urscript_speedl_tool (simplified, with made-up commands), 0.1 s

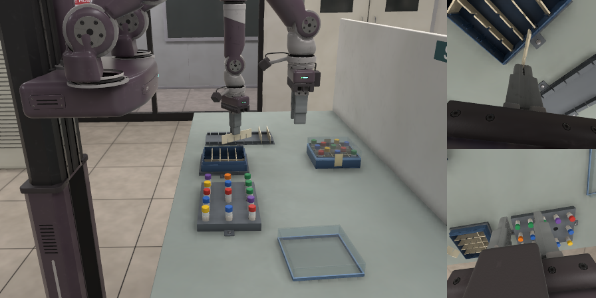R 185 282 969, 0 100 0, 1 0 -100, 36. L 34 418 1278, 0 100 0, -58 0 81, 1. Base. Camera 510, -1 35 93, 100 1 0

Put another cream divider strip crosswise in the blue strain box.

right: speedl(in_tool([-0.003, 0.003, -0.001, 0.00, 0.00, 0.00]), a=5)
right: rq_move(158)
left: speedl(in_tool([0.176, -0.146, 0.003, 0.02, 0.00, 1.27]), a=5)
left: rq_move(255)
set_base([0.000, 0.000, 0.00])
